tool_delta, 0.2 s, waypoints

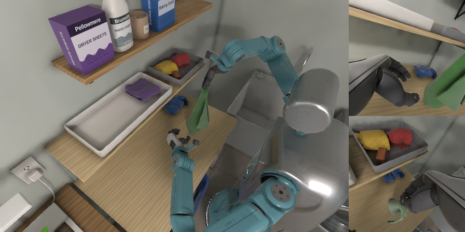R 159 565 686, -38 87 -31, 11 37 92, 0, tips 18 45 122, 21 54 124, 4 55 124. L 60 736 532, 48 53 70, 83 1 -56, 42, tips 15 -18 124, 21 -75 126, 4 -76 125. Base. Camera 1787, 2 75 66, 100 -3 0

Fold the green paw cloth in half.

R500500500t499511495i499490496m501497498 L500500500500500500501t500501500i500500500m500500500
